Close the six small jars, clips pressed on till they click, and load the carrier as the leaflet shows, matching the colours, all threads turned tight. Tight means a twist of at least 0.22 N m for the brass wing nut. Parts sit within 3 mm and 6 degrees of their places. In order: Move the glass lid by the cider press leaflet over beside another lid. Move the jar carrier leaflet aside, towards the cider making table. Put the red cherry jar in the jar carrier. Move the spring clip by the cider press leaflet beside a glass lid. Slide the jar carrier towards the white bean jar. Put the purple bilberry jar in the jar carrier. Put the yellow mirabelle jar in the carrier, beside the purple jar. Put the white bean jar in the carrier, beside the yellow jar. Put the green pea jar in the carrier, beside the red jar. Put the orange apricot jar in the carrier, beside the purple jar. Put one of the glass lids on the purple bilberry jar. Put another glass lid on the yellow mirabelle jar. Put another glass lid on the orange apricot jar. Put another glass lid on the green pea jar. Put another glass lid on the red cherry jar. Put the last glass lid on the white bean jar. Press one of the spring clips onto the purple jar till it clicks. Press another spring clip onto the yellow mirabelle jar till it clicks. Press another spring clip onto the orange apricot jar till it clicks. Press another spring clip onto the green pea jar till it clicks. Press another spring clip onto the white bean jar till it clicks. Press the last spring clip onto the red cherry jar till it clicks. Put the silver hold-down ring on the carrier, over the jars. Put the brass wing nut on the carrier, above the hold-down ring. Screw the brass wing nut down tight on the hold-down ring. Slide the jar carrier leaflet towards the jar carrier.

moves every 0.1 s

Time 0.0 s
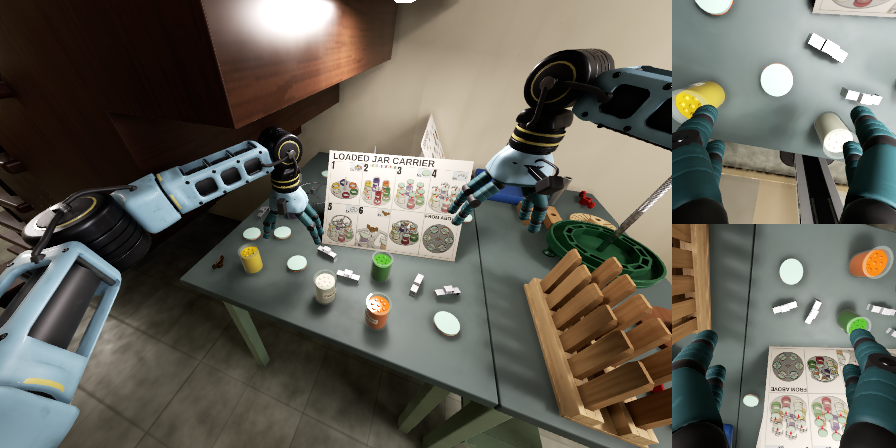C540 R578565339500600500401500516112t519434631i519566631m481566631r481434631e607522269 L477596363500600500599500484112t519566631i519434631m481434631r481566631e423550309 E509540

R500499499 L500499499
B500498504
B501493515
B503487530
B505480545
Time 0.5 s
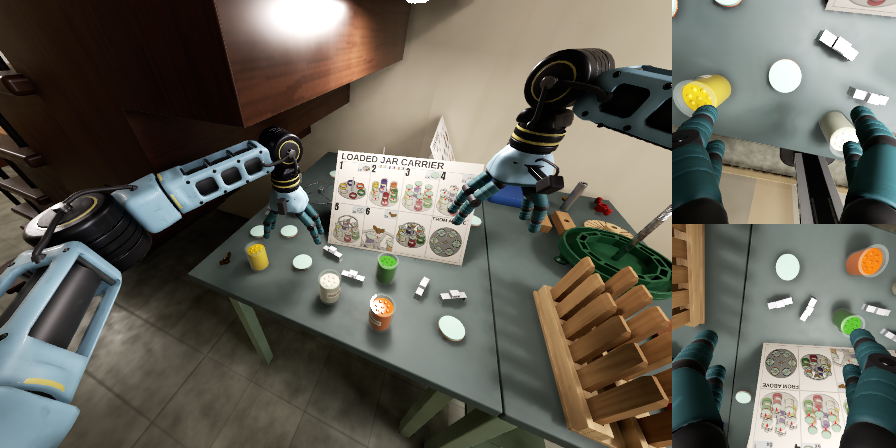C540 R578565340500600500401500516112t519434631i519566631m481566631r481434631e607522268 L477596363500600500599500484112t519566631i519434631m481434631r481566631e424550311 E509540

R501501499 L501500499 B507475557
B508470567
B509468573
B509467575
B509468574
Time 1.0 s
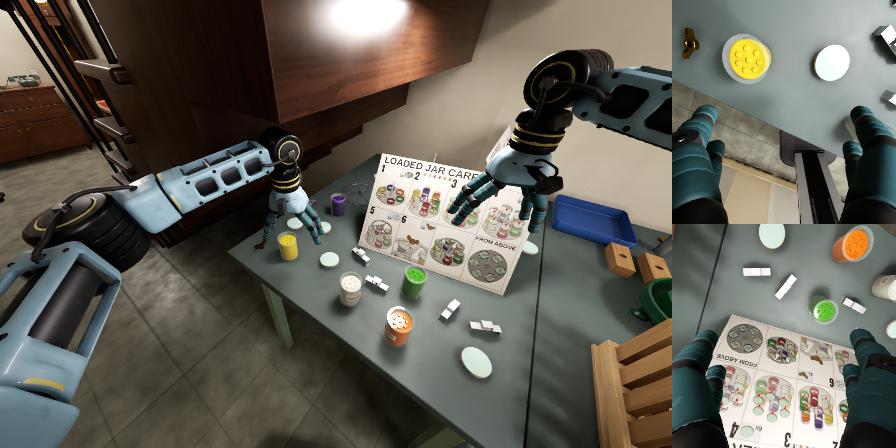C540 R578565340500600500401500516112t519434631i519566631m481566631r481434631e606522267 L477596363500600500599500484112t519566631i519434631m481434631r481566631e423550312 E509540

B508470569
B507473561
B505478550
B504484536
B502491521
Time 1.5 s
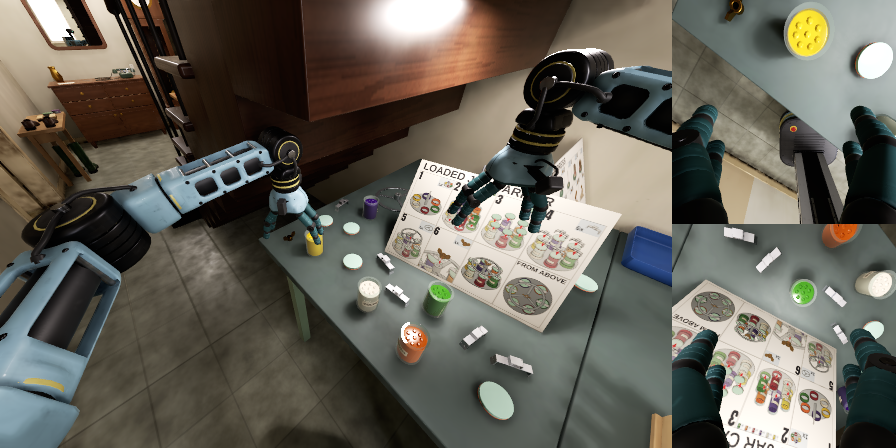C540 R578565339500600500401500516112t519434631i519566631m481566631r481434631e606522268 L477596363500600500599500484112t519566631i519434631m481434631r481566631e422550310 E509540

hold
hold
hold
hold
hold
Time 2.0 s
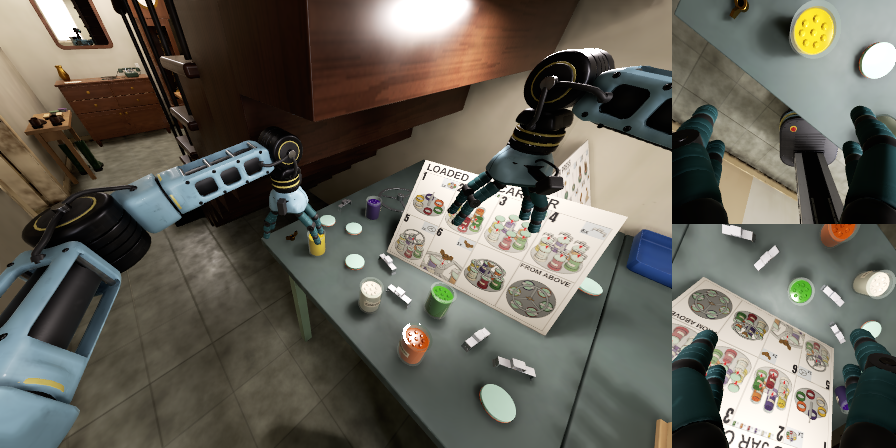C540 R578565339500600500401500516112t519434631i519566631m481566631r481434631e607522269 L477596363500600500599500484112t519566631i519434631m481434631r481566631e423550309 E509540

R511504495502501500500t500504500i500496500m500496500r500504500
R522508490504503499500t500512500i500488500m500488500r500512500
R534513486507505499500t500512500
R541515483508506499500t500511500i500489500m500489500r500511500
R544517482508506498500t500509500i500490500m500490500r500510500
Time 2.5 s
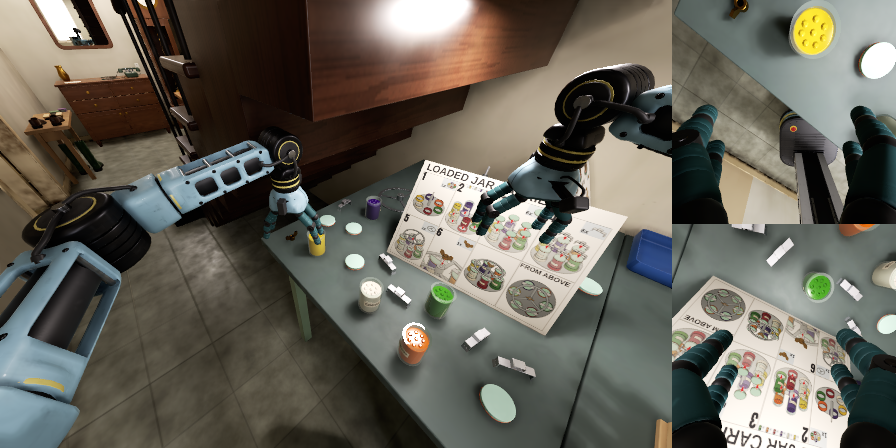C540 R588569336501600507402500521088t519449631i519553632m481553632r481447632e614525262 L477596363500600500599500484112t519566631i519434631m481434631r481566631e423550309 E509540

R545518482508506498500t500508500i500488501m500488501r500512501
R544518482508506498500t500503500i500498500m500498500r500502500
R544517482508507498500t500504500i500494500m500494500r500506500
R545517482508507497500t500517498i500476497m500476497r500524497
R545517482508507497500t500504500i500495500m500495500r500505500
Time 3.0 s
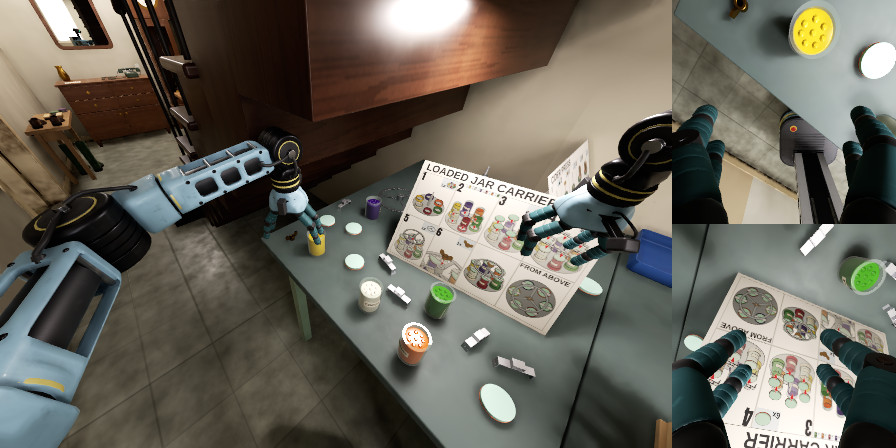C540 R606576329505598518404500529055t519463631i519534631m481534631r481466631e625533248 L477596363500600500599500484112t519566631i519434631m481434631r481566631e423550310 E509540

R545518482508506497500t500494500i500506499m500506499r500493499
R544518482508506497500i500513500m500513500r500487500
R544518482508506496500
R544518482508507496500
R544518482508507496500
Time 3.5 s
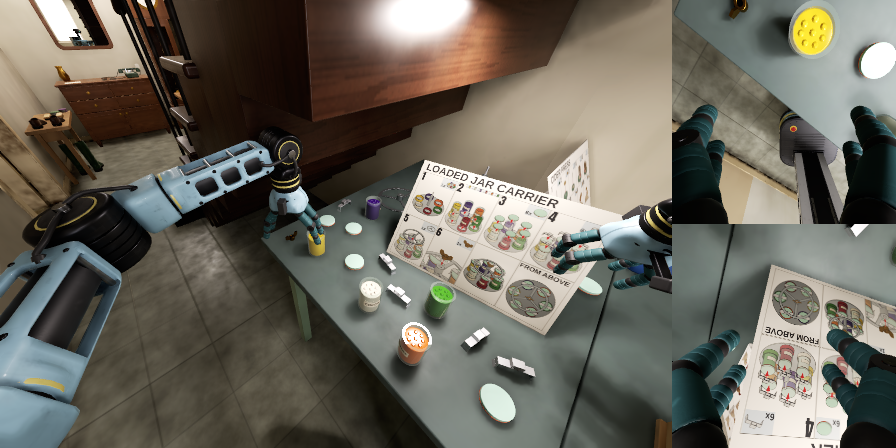C540 R625584323511595529407499537076t519454631i519545631m481545631r481455631e630543234 L477596363500600500599500484112t519566631i519434631m481434631r481566631e423550310 E509540

R544517482508507496500
R544517482508506496500
R544517483508506495500
R545518482508507495500
R544518483508507495500
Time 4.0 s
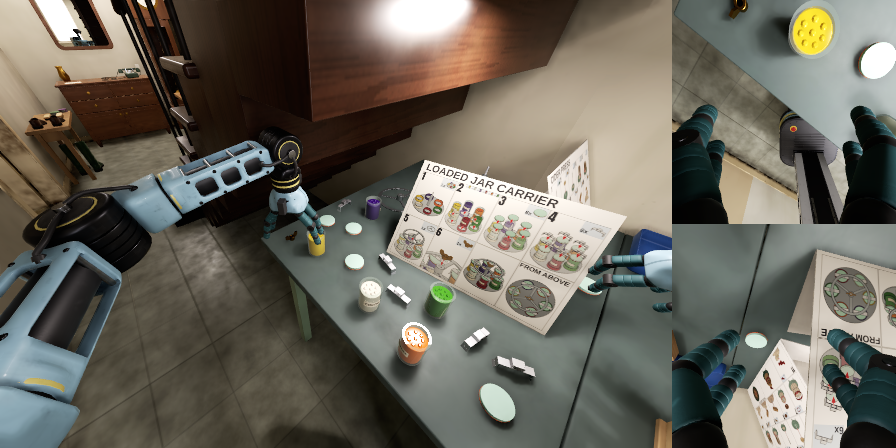C540 R643591317519591538411500545076t519454631i519546631m481546631r481454631e631553222 L477596363500600500599500484112t519566631i519434631m481434631r481566631e423550310 E509540

R543521485508507495500e496520479
R540524490507506495500e497516485
R536527501507506496500
R532528513506505496500
R528526525505505496500
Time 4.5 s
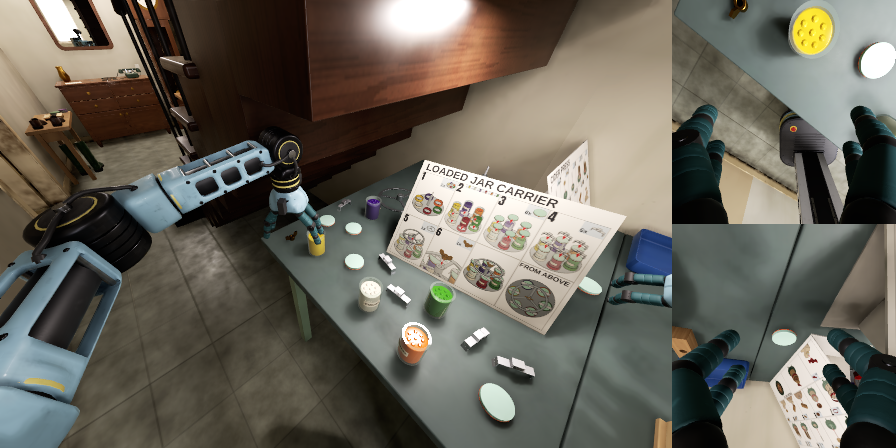C540 R658601317526586544415500552076t519454631i519546631m481546631r481454631e630558216 L477596364500600500599500484112t519566631i519434631m481434631r481566631e423550310 E509540

R524524533505504496500
R521521538505504496500
R520520540505504496500
R520519541505504496500e498489547 Le501500501
R520520541505504496500
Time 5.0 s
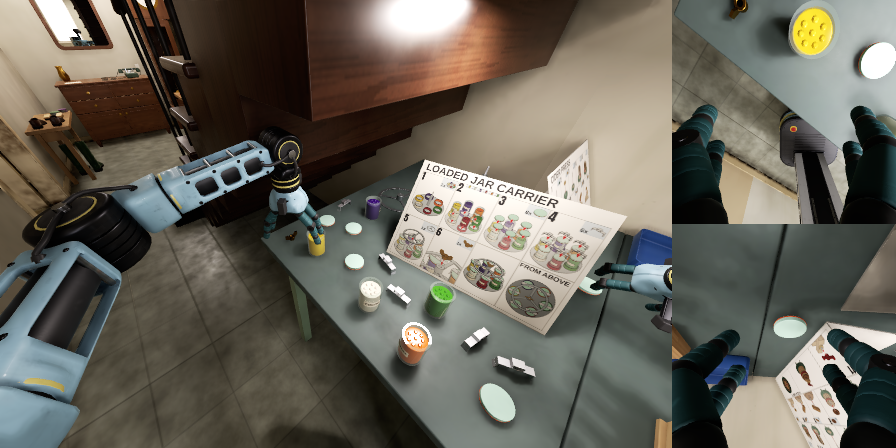C540 R668610332533582547418501557076t519454631i519546631m481546631r481454631e631550231 L477596363500600500599500484112t519566631i519434631m481434631r481566631e423550310 E509540

R520520541505504497500
R519520541506503497500
R517518538505503497500
R514515533504503497500
R508509523503502497500
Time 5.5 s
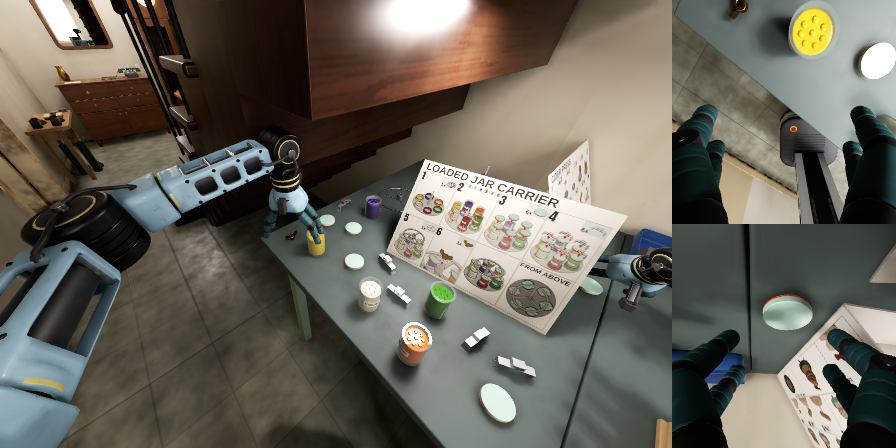C540 R676618346538578550420500560076t519454631i519546631m481546631r481454631e627551249 L477596363500600500599500484112t519566631i519434631m481434631r481566631e422550309 E509540

hold
R499500505
hold
hold
hold
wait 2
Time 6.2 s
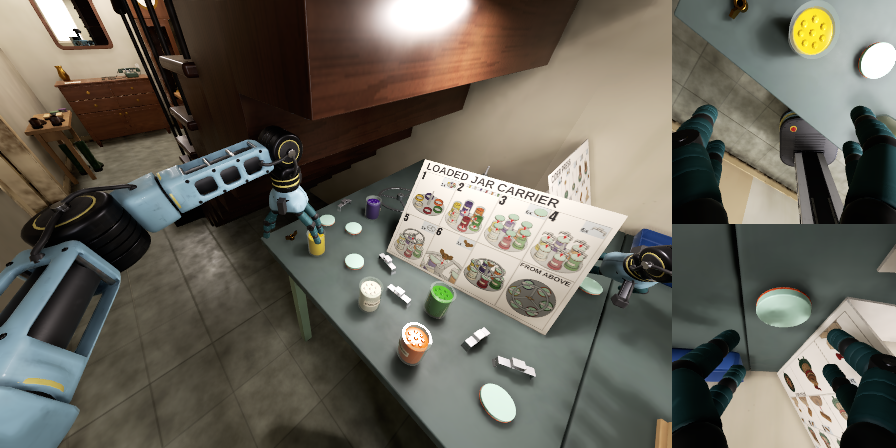C540 R677618349539577551421500561076t519454631i519546631m481546631r481454631e626552253 L477596363500600500599500484112t519566631i519434631m481434631r481566631e422550309 E509540

R497498499
hold
hold
R498498499
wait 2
R501505501
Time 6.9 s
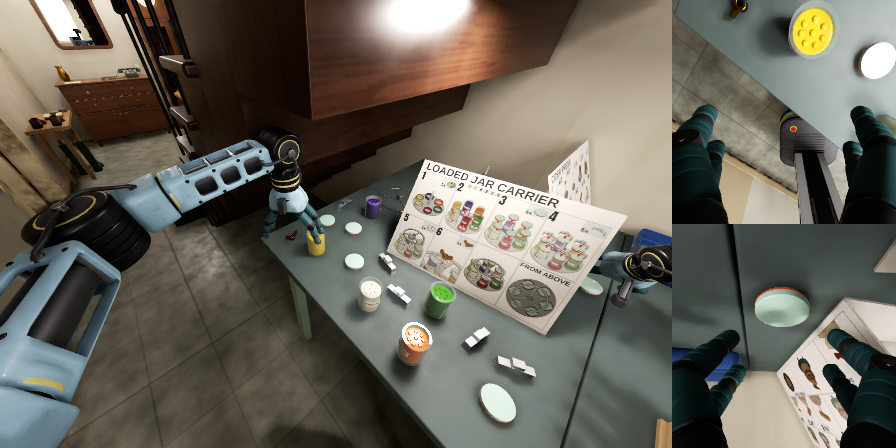C540 R676618349539577551421500561076t519454631i519546631m481546631r481454631e626552253 L477596363500600500599500484112t519566631i519434631m481434631r481566631e422550309 E509540

R504513503
R505519505
R505520505t500505500i500496500m500496500r500504500
R504519505501500500500
R503517504t500510500i500490500m500490500r500510500
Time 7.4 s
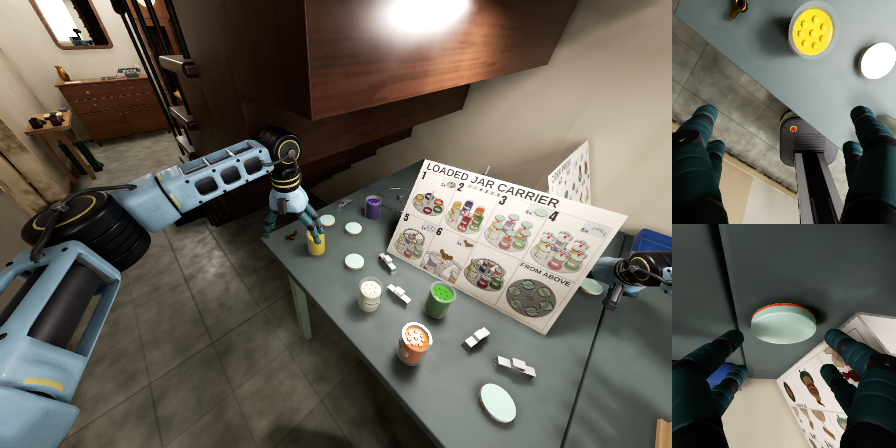C540 R679626351539577551421500561068t519458631i519543631m481543631r481457631e623556258 L477596363500600500599500484112t519566631i519434631m481434631r481566631e422550309 E509540

R502512502t500512500i500488500m500488500r500512500
Rt500512500i500488500m500488500r500512500
Rt500512500i500488500m500488500r500512500
Rt500502499i500496499m500497499r500503499
Rt500508498i500486497m500491497r500509497
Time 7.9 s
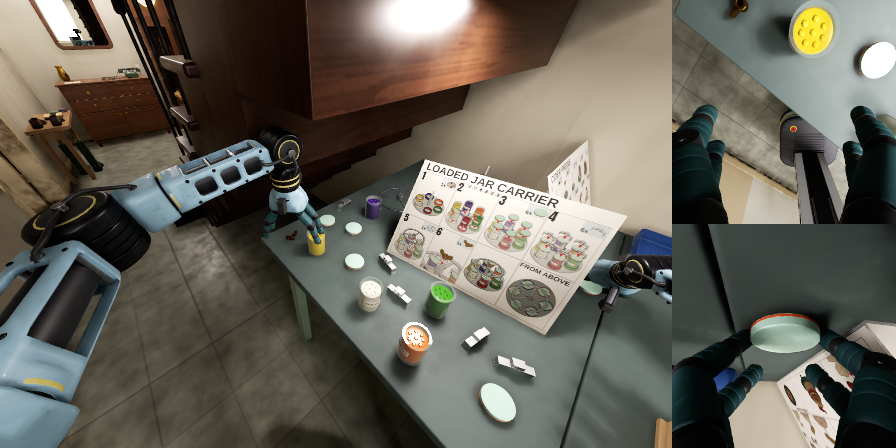C540 R680628352539576551421500561053t518467631i519536632m481528631r481472631e622559261 L477595363500600500599500484112t519566631i519434631m481434631r481566631e423550310 E509540

Rt500513496i500477494m500484495r500516495
Rt500516497i500474494m500482495r500518495
R498498499t500519496i500472493m500485495r500515495
R497488497m500492497r500508497
R495476492500497500500m500496499r500504499
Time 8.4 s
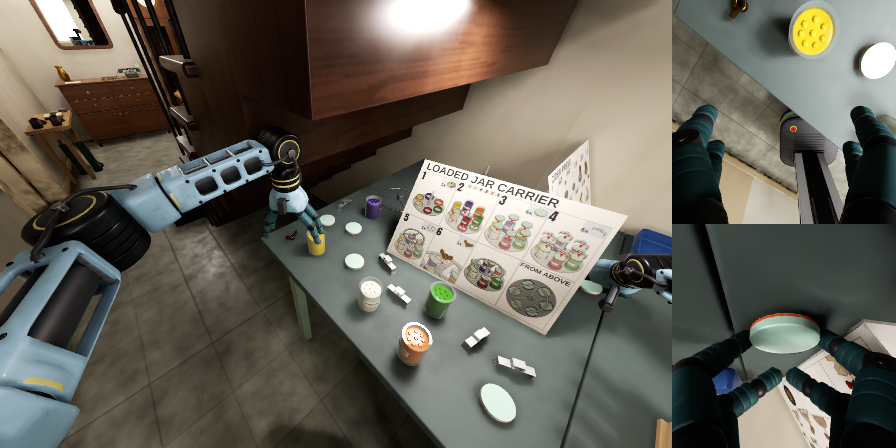C540 R679627351539577551421500561051t518468631i519535631m481509625r481491625e622559260 L477596363500600500599500484112t519566631i519434631m481434631r481566631e422550309 E509540

R487463479500491500500
R477457464500484500500
R468453453500478500500
R463451447500474500500
R460450446500472501500
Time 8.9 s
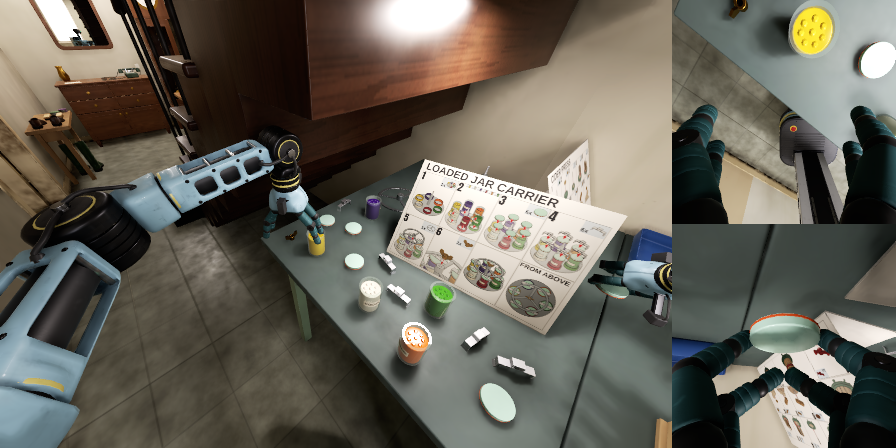C540 R670610337526576559409500541051t518468631i519535631m481508625r481492625e631552237 L477595363500600500599500484112t519566631i519434631m481434631r481566631e422550310 E509540

R457451448500471501500
R451455453500469501500
R443462460500467501500
R434478467500465501500
R428495472500463500500
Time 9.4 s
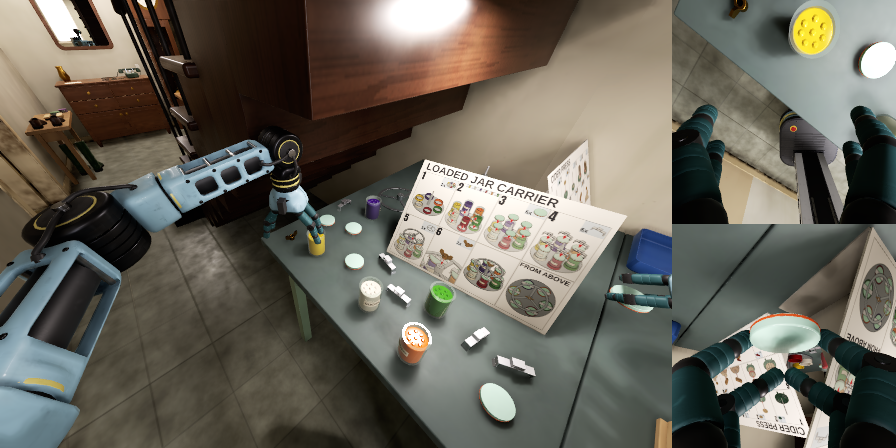C540 R648596321500576564400500500051t518468631i519535631m481508625r481492625e630557212 L477596364500600500599500484112t519566631i519434631m481434631r481566631e423550310 E509540

R425508476500462501500e493512478
R424515477500461501500
R424518479500461501500
R423520479499462501500
R423520479499462501500
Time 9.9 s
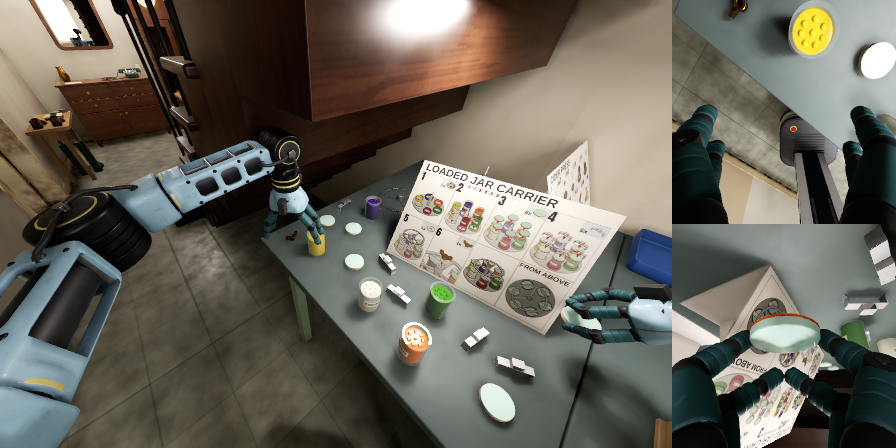C540 R618603312469577556413500451051t518468631i519535631m481508625r481492625e627561205 L477596364500600500599500484112t519566631i519434631m481434631r481566631e423550310 E509540

R423520479499462501500e502501506
R423520479500462501500
R423520479500462501500
R424521477500462501500
R426523475500462501500
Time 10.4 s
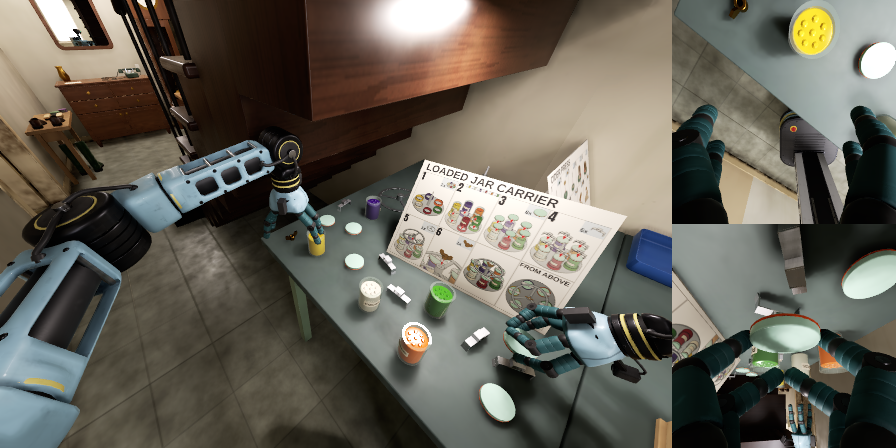C540 R588611304445577534448500415051t518468631i519535631m481508625r481492625e629560209 L477596364500600500599500484112t519566631i519434631m481434631r481566631e423550310 E509540

R429525477500464501500
R433526481500467501500
R443525490500474500500
R456523497500481500500
R472521501500488500500
